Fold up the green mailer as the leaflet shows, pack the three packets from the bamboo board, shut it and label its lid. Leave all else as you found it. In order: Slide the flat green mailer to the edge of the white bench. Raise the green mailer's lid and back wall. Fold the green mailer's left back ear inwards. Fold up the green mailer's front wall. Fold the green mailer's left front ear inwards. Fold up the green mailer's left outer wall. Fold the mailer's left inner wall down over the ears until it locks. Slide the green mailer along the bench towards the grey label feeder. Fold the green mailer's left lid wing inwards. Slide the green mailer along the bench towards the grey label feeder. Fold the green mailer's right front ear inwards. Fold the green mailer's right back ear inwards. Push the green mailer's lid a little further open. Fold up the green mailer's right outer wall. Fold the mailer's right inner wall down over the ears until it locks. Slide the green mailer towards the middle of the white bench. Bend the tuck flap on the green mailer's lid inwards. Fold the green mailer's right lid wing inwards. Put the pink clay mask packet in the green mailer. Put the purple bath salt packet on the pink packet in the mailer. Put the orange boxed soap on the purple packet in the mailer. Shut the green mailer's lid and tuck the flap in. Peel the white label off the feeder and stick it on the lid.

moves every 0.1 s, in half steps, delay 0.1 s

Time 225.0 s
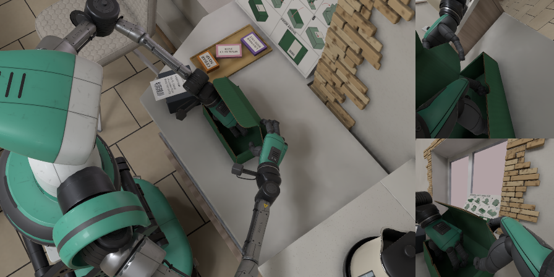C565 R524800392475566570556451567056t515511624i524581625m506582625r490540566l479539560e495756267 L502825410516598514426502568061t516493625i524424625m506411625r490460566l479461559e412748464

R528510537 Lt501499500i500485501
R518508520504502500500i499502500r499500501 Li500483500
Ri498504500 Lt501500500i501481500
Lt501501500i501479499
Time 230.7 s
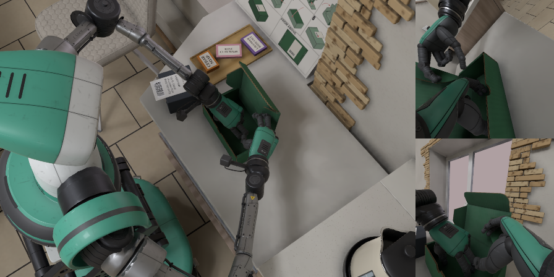C565 R518801396479569569558452566057t515511624i524582626m507584625r490540566l479539560e495760270 L503825410516598514426503567070t515496625i524411625m506411625r490460566l479461559e413748464

R469506479472498503500 L489514511i500508500m500504500
R467502474470496501500m500499500 L478482519501502506500t500490500i500511500m500510500
R464498470468494500500t500501500e517382522 L468448522499504506500t500488500i500512500m500512500
R470492469470494497500t500505500i499496499m500495499e507392527 L473430513495498509500t500499500i500501500m500504500
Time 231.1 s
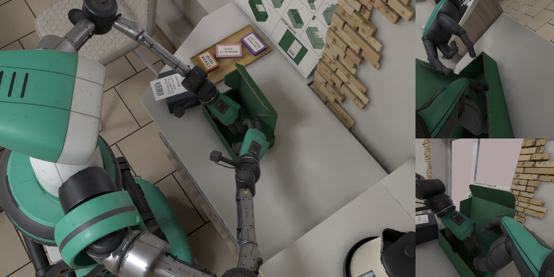C565 R511802391477581554558467574057t515511624i524582626m506584626r490540566l479539560e501737271 L500823413514598514426501568055t515489625i524419625m506417625r490460566l479461559e410747466

R486490467471496495500m500495499e501396530 L479438506491486513500t500492499i500504499m500503499r500500499l500500499
R498490468473498493500i500496500m500495500e496402533 L486446502488480516500t500499500i500503500m500503500r500500501l500500501e493486505
R507492469473498493500t500505500i500498500m500498500r500500499l500500499e491422525 L488454501486478518500t500501500i500501500m500501500r500500501l500500501e493482507
R512486468475498493500t500501500m500499500r499500500l500501500e486448502 L489460505487472514500t500503500i500497500m500499500r500500501
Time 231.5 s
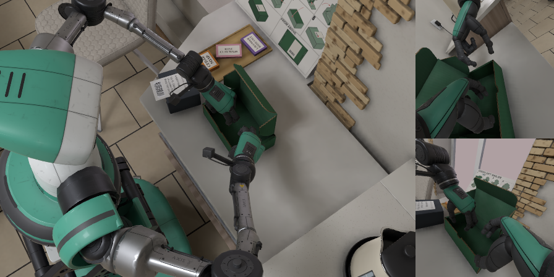C565 R508800384479590537556480581048t515516624i524578625m506578625r490540566l479539560e502716276 L495810414504600508420499560045t515483624i524424625m506423625r490460566l479461560e405741468

R516480462479500490500t500506499i500497499m500497499r500500499l500500499e481472478 L485470508493466507500m500498500
R519476456481500488500t500499500i500500501m500499500r500500501l500500501e480488464 L483478510496462504500i500499500l500500499
R525468451481502488500i500501500e477496454 L478484517496454502500
R531450450484506488500e470498447 L475482529498446498500
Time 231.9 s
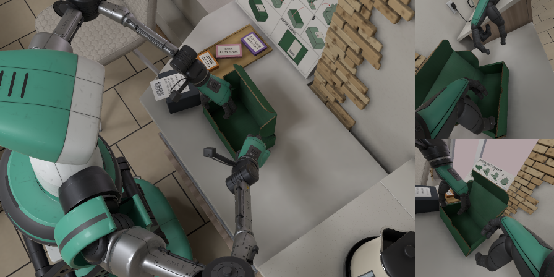C565 R513796374486596523555489583043t515519624i524576625m506576625r490540566l479539560e498710272 L492804416498600502407497537049t515485624i524421625m506421625r490460566l479461560e402738470

R529440452487508489500e467510441 L468490536500440498500
R526428463489508493500r500500499e470522445 L468490540500438498500m500499500
R520440478491504495500e482524464 L471488546500438498500t500506500i500494500m500494500
R509472491e492510485 L476488551500438500500t500512500i500488500m500488500
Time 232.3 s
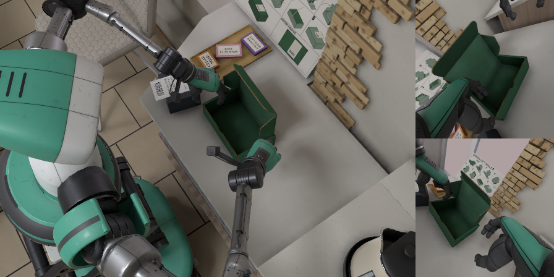C565 R519782365493599515559492580045t515517624i524577625m506577625r490540566l478539560e491712259 L485801424499600500400499493050t515486624i524421625m506420625r490460566l479461559e393737472

L481488559500436500500t500512500i500488500m500488500
L485490564500436500500
L492488567502438502500
L496492567502438502500
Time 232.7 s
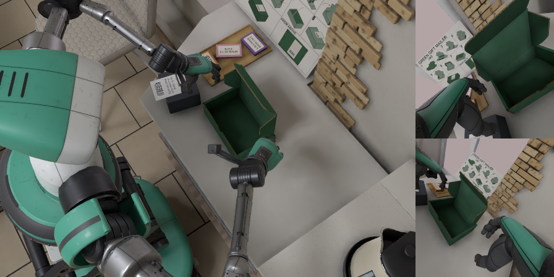C565 R519780364494599513559493581046t515517624i524577625m506577625r490540566l478539560e490713258 L481798437500600499414500449075t515498624i524408625m506408625r490460566l479461559e389738472

L502494570500438502500e520496498
L509498577500438502500e526496497
L520506590502442502500e532500494
L532518603502444502500e536506494
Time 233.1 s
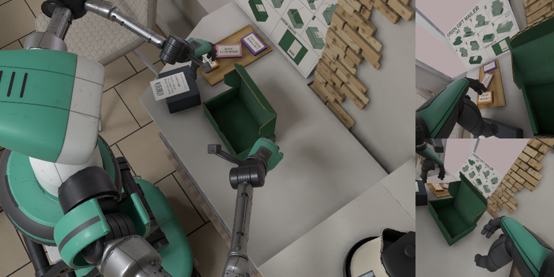C565 R519780364494599514559493581046t515517624i524577625m506577625r490540566l478539560e490713258 L483797453500600499446499416076t515499624i524408625m506408625r490460566l479461559e392737472

L545526608500448500500e551510488
L556536602500452500500e566518482
L569542595502456500500e583522472
L576548586502458500500e598526459
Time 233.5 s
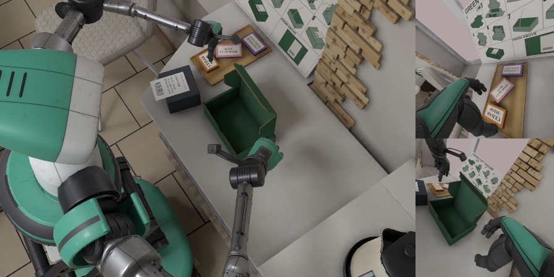C565 R519780364494599514559493581046t515517624i524577625m506577625r490540566l478539560e490713258 L491803473499600499477499403076t515499624i524408625m506408625r490460566l479461559e403739469

L557536560502470500500
L525516523
L504502504502498498500
hold
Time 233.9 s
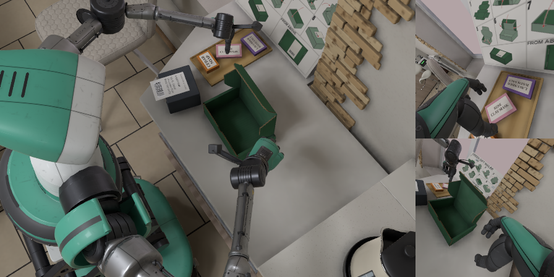C565 R520781364494599514559493581046t515517624i524577625m506577625r490540566l478539560e490713258 L502810486499600499499499400076t515499624i524408625m506408625r490460566l479461559e418743463

hold
hold
L502502500
R500500498 L504500500
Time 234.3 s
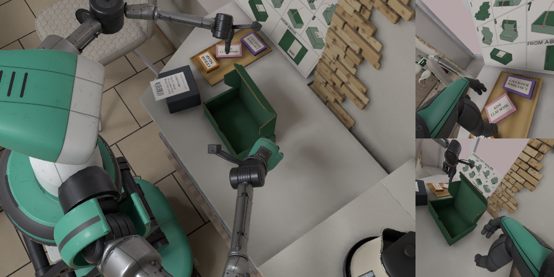C565 R519781364494599514559493581046t515517624i524577625m506577625r490540566l478539560e490713258 L502810485500600499499499400076t515499624i524408625m506408625r490460566l479461559e418743463

hold
R500498498
hold
hold
L506540499t500495500i500504500m500504500
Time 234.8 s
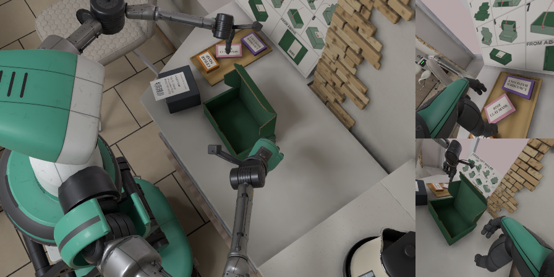C565 R520780364494599514559493581046t515517624i524577625m506577625r490540566l478539560e490713257 L503810485500600499499499400076t515499624i524408625m506408625r490460566l479461559e418743462

L510578499500498500500t500496500i500502500m500502500
L508580497t500490500i500505500m500504500r500500498l500500499
R500500500 L504554500t500496500i500504500m500504500r499500500l501500500
L498528500t500492500i500510500m500509500l500500501
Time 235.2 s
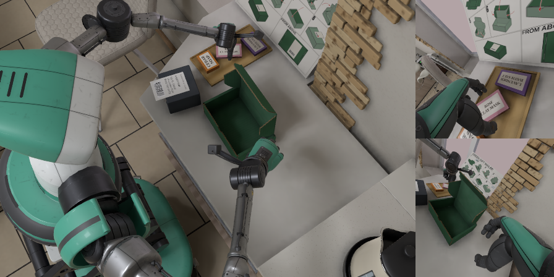C565 R520781364494599513559493581046t515517624i524577625m506577625r490540566l478539560e490713257 L504822485499600499500499400068t515493624i524411625m506410625r490460566l478461559e422749459

Lt500489500i500513500m500512500r500500501
L498504498t500489500i500512500m500512500
L500504498500500500500t500500501i500503500m500507500
Lt501494500m500501500r500500499l501500499
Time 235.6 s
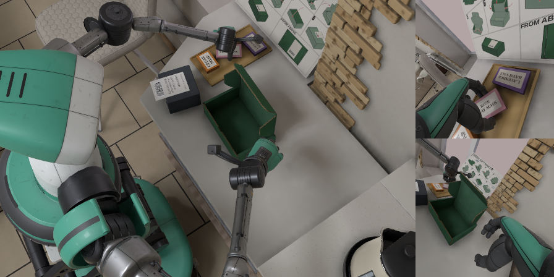C565 R519780364494599514559493581046t515517624i524577625m506577625r490540566l478539560e490713257 L504825485500600500500500400051t515486625i524420626m506420625r490460566l478461560e422751458

Lt501486498i499504499m500503499r500500497l501500497
Lt502482497i499507499m500505498
L500500498i499508499m500507498r500500497l501500497
L500470500t502482497i499511499m500510498r500500497l501500497e497480506
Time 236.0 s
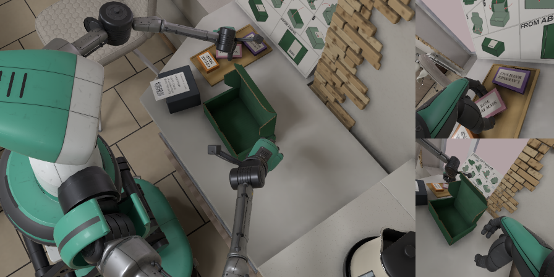C565 R519780364494599514559493581046t515517624i524577625m506577625r490540566l478539560e490713257 L504825485500600500500500400051t515485624i524419625m506419625r490460564l479461558e422751458

L498436496500502500500r500500497
L479414474500518500500r500500497l500500498
L458414446500534500500r500500497l500500498
L441426426500538500500
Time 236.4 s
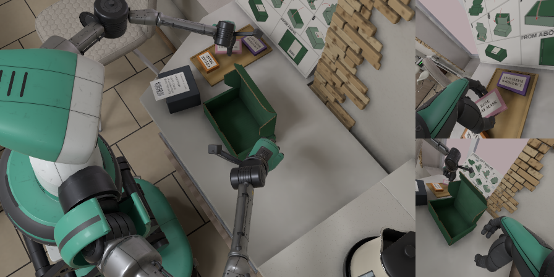C565 R520780364494599514559493581046t515517624i524577625m506577625r490540566l478539560e490713257 L504817484500600500498500400050t515485624i524420625m506420625r490460561l479461555e417745462

L435444409498536502500t501482497m500509499r500499497l500499498e427470533
L436460399498534502500e440476523
L441470392498534502500e451484516
L457482384498542502500e473494507
